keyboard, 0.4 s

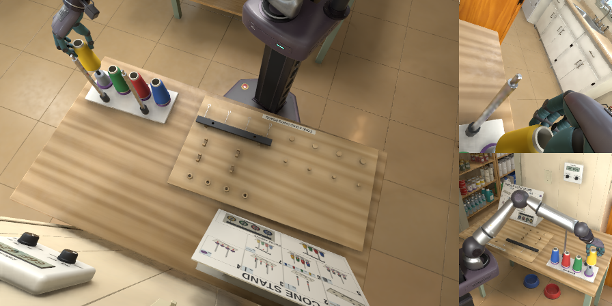R -450 674 584, 0 100 0, -87 0 -50, 38, tips 14 20 125, 21 72 125, 4 72 125, -12 67 121, -27 69 110. Base. Camera 871, 2 94 34, 100 -2 0

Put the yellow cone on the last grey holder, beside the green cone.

> f1 x15
